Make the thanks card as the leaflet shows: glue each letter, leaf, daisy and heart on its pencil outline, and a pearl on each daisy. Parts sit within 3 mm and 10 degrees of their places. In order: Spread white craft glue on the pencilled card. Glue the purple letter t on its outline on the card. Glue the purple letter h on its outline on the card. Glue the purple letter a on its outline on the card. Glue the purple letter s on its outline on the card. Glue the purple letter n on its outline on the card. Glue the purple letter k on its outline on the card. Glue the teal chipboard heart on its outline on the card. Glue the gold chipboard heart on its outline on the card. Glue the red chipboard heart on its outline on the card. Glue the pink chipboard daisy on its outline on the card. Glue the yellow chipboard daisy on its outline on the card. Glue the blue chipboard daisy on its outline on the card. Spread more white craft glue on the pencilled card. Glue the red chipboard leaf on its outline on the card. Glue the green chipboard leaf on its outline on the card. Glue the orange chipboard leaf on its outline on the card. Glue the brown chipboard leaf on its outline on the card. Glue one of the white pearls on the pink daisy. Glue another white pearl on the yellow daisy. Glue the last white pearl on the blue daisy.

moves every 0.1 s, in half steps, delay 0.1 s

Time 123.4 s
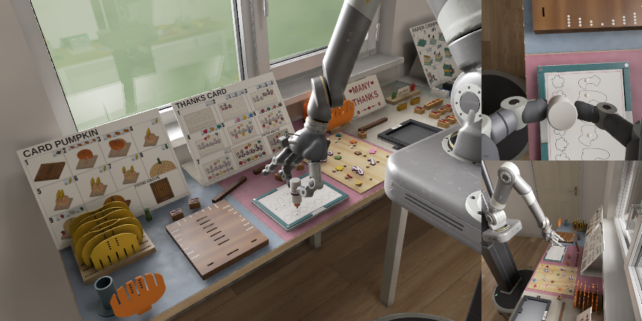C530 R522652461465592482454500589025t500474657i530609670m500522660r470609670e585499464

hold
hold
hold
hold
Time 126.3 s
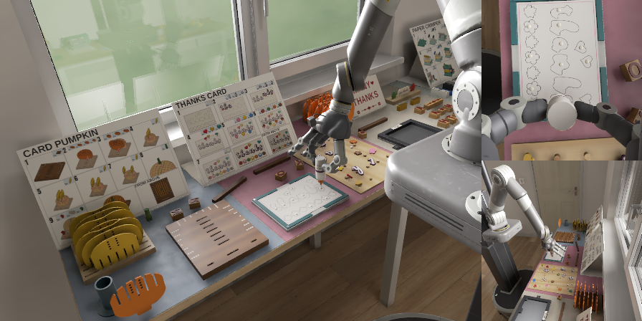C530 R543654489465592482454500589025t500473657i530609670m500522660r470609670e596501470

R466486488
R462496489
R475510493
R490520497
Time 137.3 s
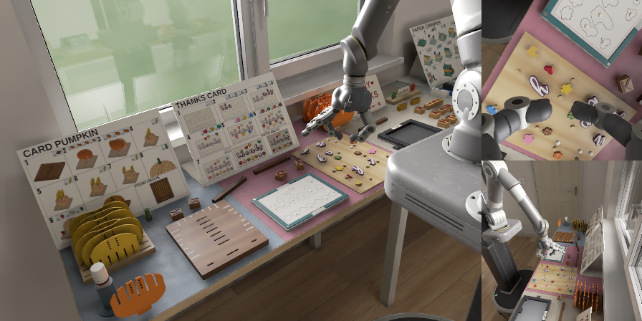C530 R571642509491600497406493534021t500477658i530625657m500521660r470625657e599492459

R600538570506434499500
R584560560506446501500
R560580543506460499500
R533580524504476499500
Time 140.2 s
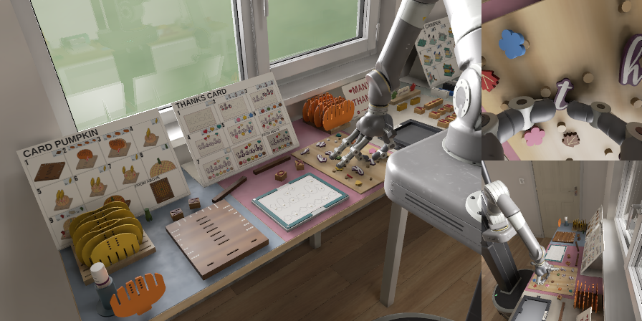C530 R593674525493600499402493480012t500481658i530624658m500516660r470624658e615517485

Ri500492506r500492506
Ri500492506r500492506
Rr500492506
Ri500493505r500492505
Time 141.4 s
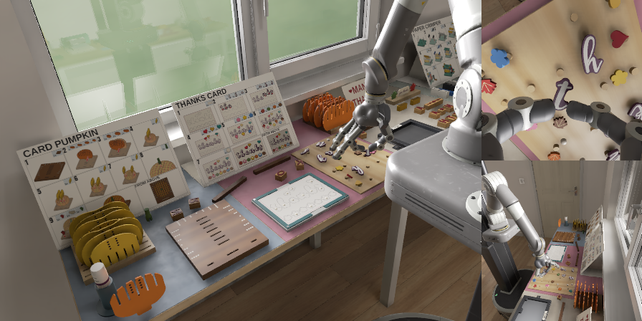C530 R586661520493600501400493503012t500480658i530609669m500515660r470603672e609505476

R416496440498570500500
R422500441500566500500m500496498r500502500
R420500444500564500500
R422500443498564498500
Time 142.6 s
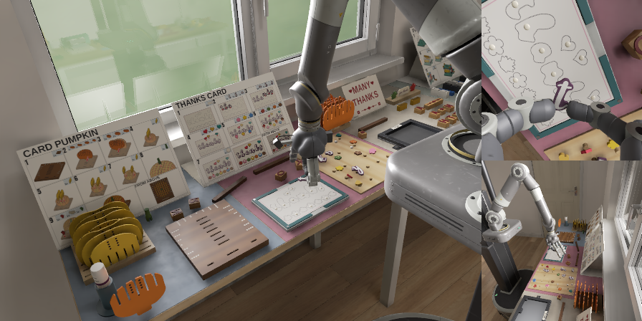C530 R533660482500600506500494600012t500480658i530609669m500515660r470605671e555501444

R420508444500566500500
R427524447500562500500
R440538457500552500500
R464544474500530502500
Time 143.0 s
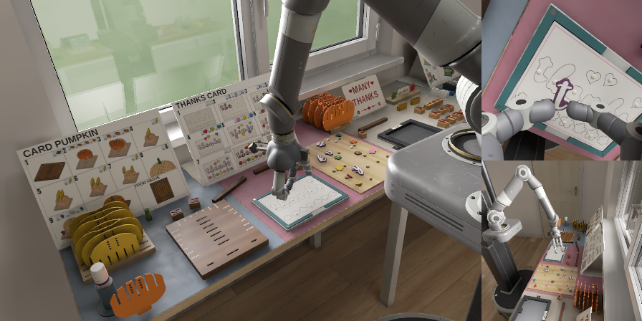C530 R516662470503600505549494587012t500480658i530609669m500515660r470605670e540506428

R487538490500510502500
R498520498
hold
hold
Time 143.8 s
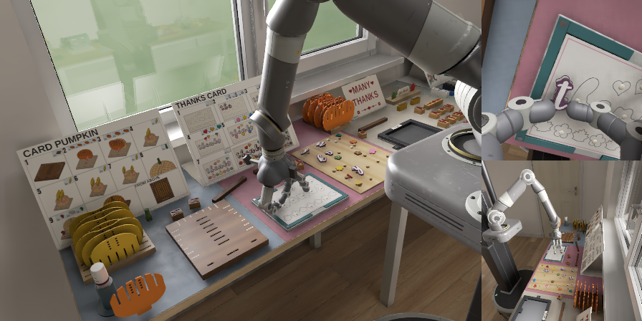C530 R511670467504600505561494579012t500480658i530609669m500515660r470605670e533513426

R500510500i500501499r500504498
Ri500502498r500504497
Ri500503498r500504497
Rr500504497
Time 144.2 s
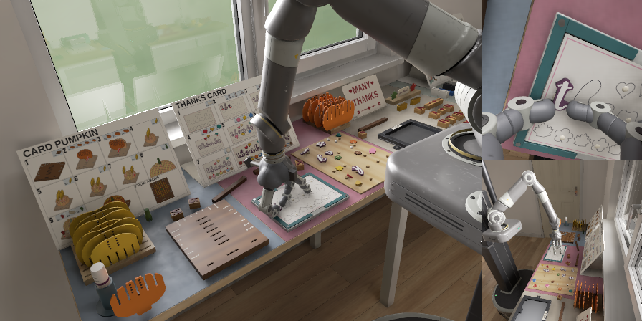C530 R511672467504600505562494578012t500480658i530610668m500516660r470610669e532515427

Ri500503498r500503498
Rt500501500m500498499
Ri500499500m500499500r500499500
Rt500499500i500498501m500501500r500498501
Rt500498500m500502500
Rt500497500m500503500
hold
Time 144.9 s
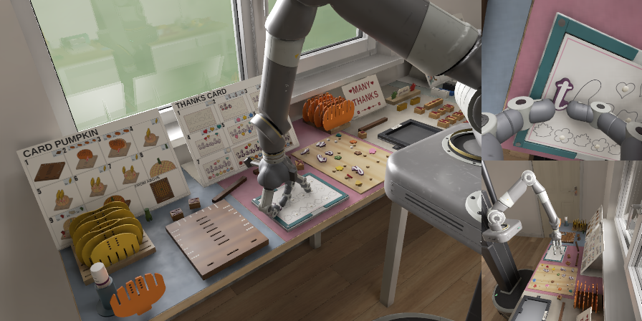C530 R511672467504600505562494579013t500480658i530612666m500516660r470612667e532515427

R500498500
R500484500
R504466501500498500500t500498500i500502499m500502500r500502499
R517450510500486500500t500499500i500507495r500507495
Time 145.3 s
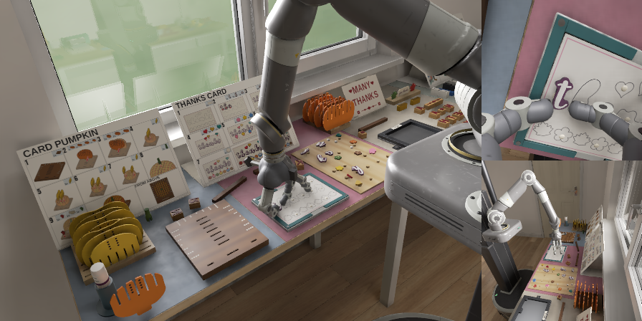C530 R511671467504600505562494579017t500478658i530612667m500518661r470612667e533514426

R537444519500470500500i500509494r500509493
R561460533498448500500i500509493r500509493
R578480542498432500500t500501500i500506495r500507494
R583492548498428500500i500503497
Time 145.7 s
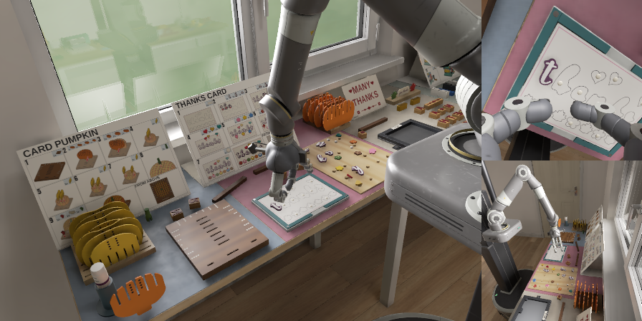C530 R519661471502600505541494591020t500477658i530621660m500520661r470620661e543504430

R583498546498428500500i500503497r500503498
R580500544498430500500i500503497
R580500544498430498500
R580500544498430498500
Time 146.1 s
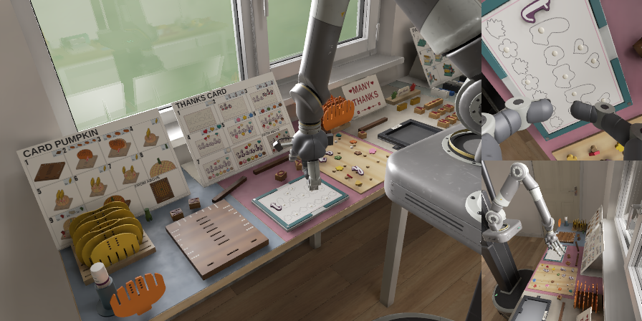C530 R537660481499600505487495599019t500478658i530620662m500520661r470625656e559499447

R580500544500430500500i500503497
R580500544500430500500i500506494
R580500544498430498500
R583500546498430498500
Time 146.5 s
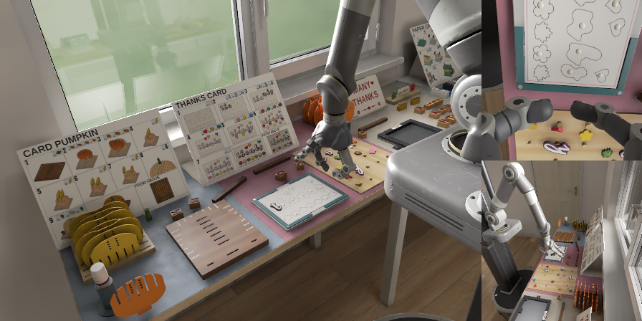C530 R552660489497600504442495581019t500478658i530618663m500520661r470625657e577498460

R583500546500430500500
R580502542500432500500
R567506538500442498500
R548516528500458498500
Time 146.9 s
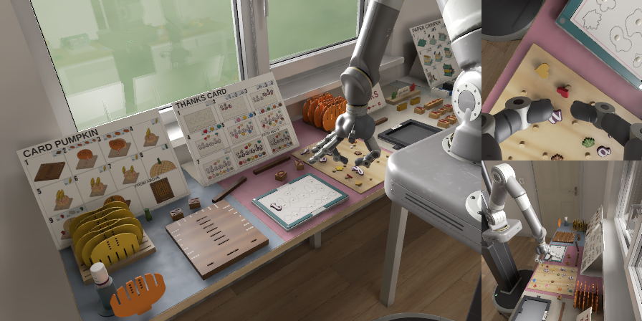C530 R573660500496600501406496533019t500478658i530619662m500520661r470625657e596499469

R528520517500474498500
R513512506
R502502502500498500500
hold
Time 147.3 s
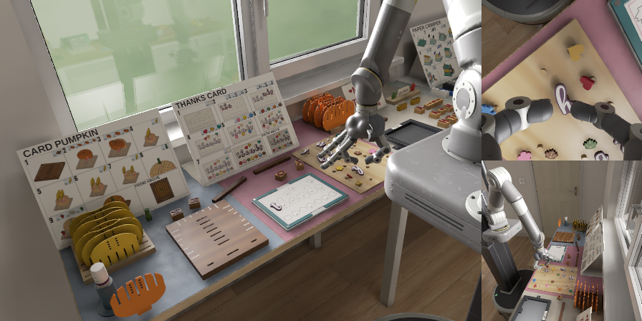C530 R580663504497600500401497511019t500478658i530619662m500520661r470625657e603503473

hold
R500512500
R498524498502500500500
R498532498
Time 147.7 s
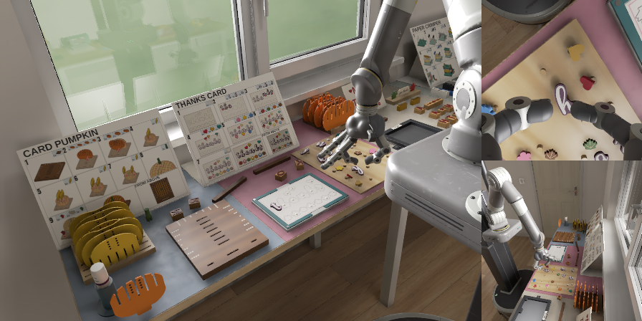C530 R580663504497600500401497511019t500478658i530619662m500520661r470625657e603503474

R500532498
R500528500
R500520500
hold
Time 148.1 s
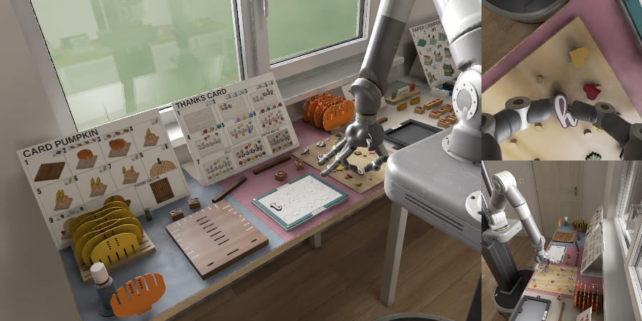C530 R580671504497600500401497511019t500478658i530619662m500520661r470625657e600508478

hold
R500500500
Rt500505500m500494499
hold
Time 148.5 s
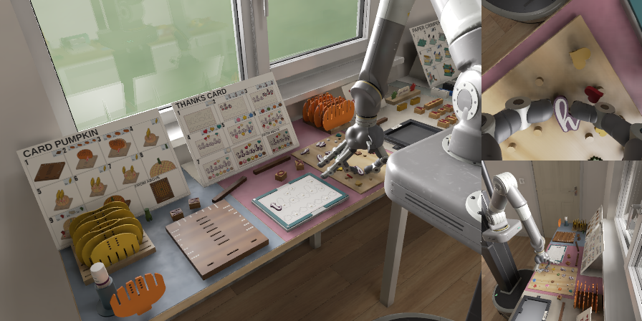C530 R580672504497600501401497511019t500478658i530619662m500520661r470625657e599509478

hold
Rt500504500m500495500
Rt500499499m500498499
Rt500501498i500503498m500496497r500497503
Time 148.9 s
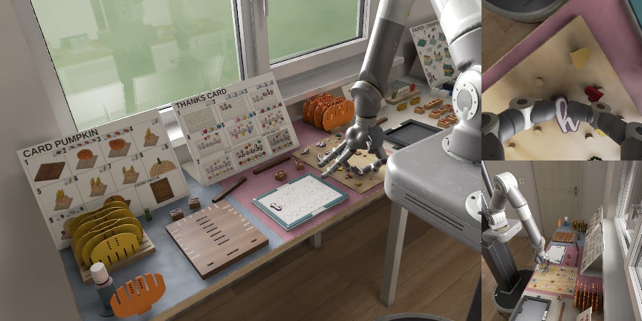C530 R580672504497600501401497511011t500482658i530619662m500516660r470625657e599509479

Ri500499501m500495497r500493506
Rt500503499i500496503m500495498r500491508
Ri500493505r500492507
Rt500504499i500494505r500493505
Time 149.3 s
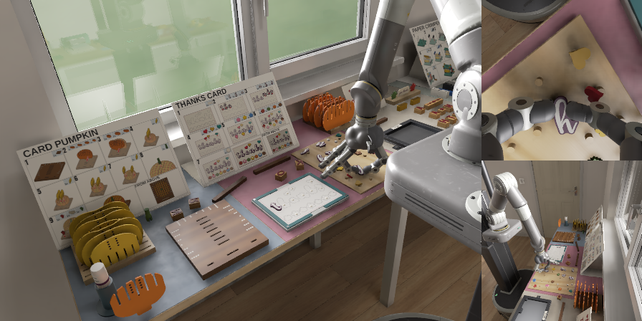C530 R580672504497600501401497511010t500481658i530620662m500515659r470621661e599509479

Ri500493505r500495504
R500490500i500493505r500497502
R500476500t500503498i500496502r500496503
R492460497500508500500r500498501
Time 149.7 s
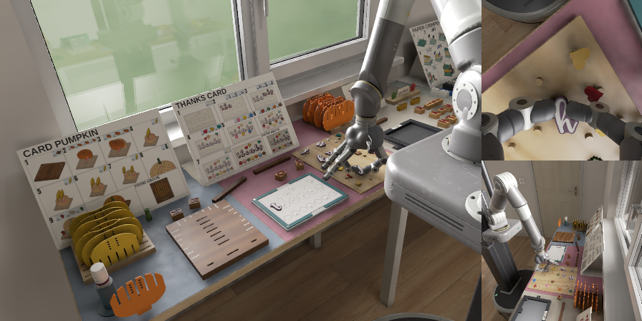C530 R580671504497600501401497511010t500481658i530610669m500515660r470613667e599508478

R479446491500526500500i500499500m500496498
R460450483500548500500i500497502
R440470475500570500500i500496502r500498501
R428490471498584500500
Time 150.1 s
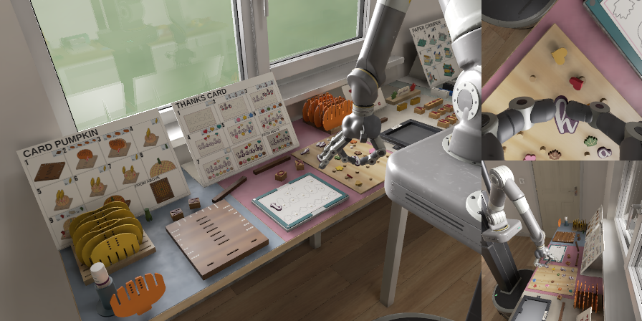C530 R576662503497600501403497525010t500481658i530608670m500515660r470610669e597500470

R424498471500590500500
R426498471500588500500r500497502
R425498469500588500500
R425500469500588500500
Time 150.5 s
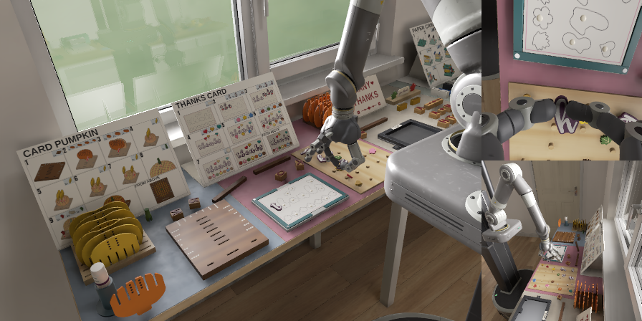C530 R561660497499600503438497578010t500481658i530604672m500515660r470608670e579499462

R425502469502588500500
R425500469502588500500
R425498469502588500500
R427500469502588500500
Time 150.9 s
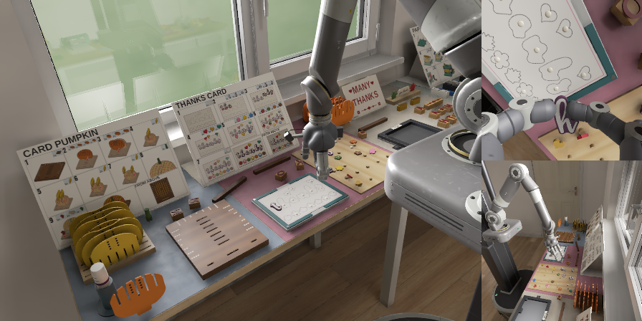C530 R542660489501600503510497599010t500481658i530604671m500515660r470606671e560501451

R426500471500588500500
R426500471500588500500
R426502471502588500500
R432512472502580500500
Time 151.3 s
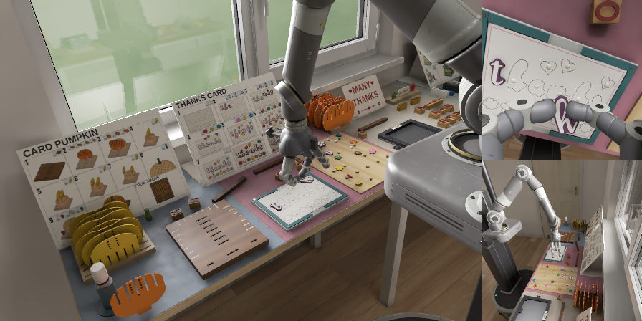C530 R526660483503600502571496570010t500481658i530604671m500515660r470606671e544505436

R442530475502568500500
R460542485500550500500
R479544493500524502500
R496532499500508502500
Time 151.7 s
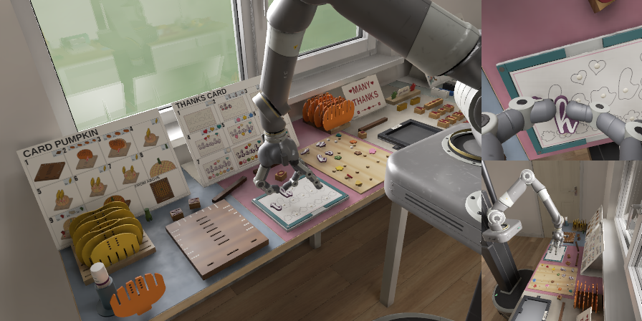C530 R513665477505600500597495524010t500481658i530604671m500515660r470606671e532515426

R502514500
hold
R500500498500500500500
R500500500
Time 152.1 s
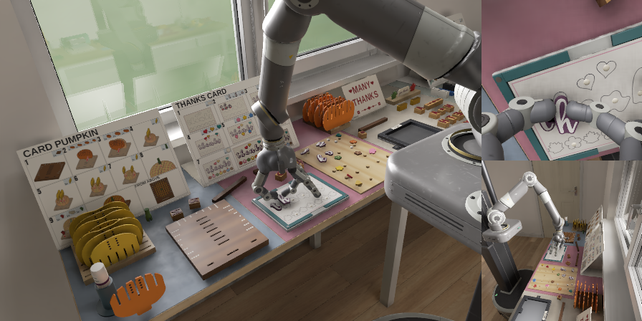C530 R512670477504600500598496521010t500481658i530604671m500515660r470606671e530518427

hold
R500502500t500502499i500502499r500501499
R500508500502498500500i500504498m500497499r500502498
R500512500i500505497r500503497
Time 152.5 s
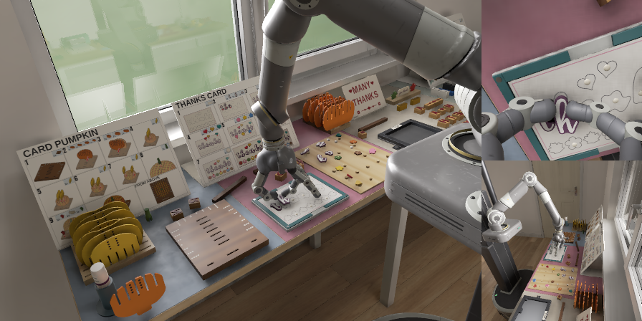C530 R512670477505600500598495521010t500481658i530604671m500515660r470606671e530518427

R500512500i500505497r500505497
R500508502t500501499i500505497m500498499r500505497
Ri500505497r500505497
R502502500r500503498
